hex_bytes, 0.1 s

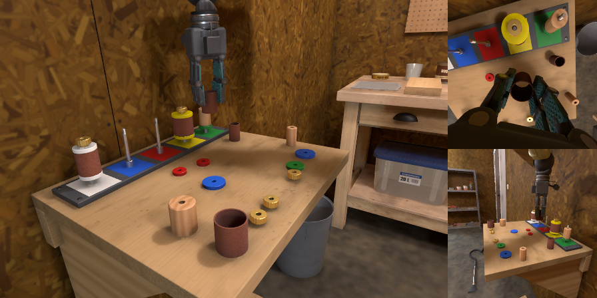R -42 134 681, 0 100 0, 91 1 41, 37. Base. Camera 1165, -2 37 93, 100 4 0

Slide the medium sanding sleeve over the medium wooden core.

91A84F7E5800800800B92800800800
